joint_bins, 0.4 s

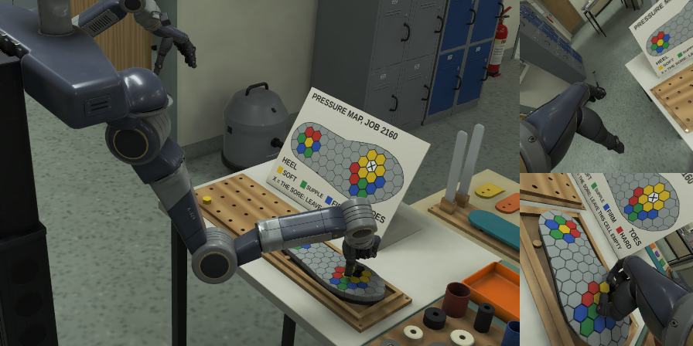R joints 47 34 -14 70 40 -85 -65, 511 -416 888, 0 -4 -100, 84 54 -2, 15, tips 17 26 107, 17 66 108, 6 45 63, -10 43 56, -22 42 51. L joints 58 78 -56 112 63 -100 40, 473 250 1170, 0 0 -100, -100 0 0, 96, tips 15 12 123, 21 -106 124, 4 -106 125, -13 -107 122, -28 -104 102. Torso joints 654. Base. Camera -508 -1211 1846, 58 65 -49, 76 -64 6

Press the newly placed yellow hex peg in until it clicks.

136 128 132 128 133 117 122 58 127 126 128 128 131 128 128 128 136 128 126 134 128 127 131 128 128 128 128 128 128 128 255 128 128 128 128 128 128 128 128 128 128 128 128 128 128 128 128 128 128 128
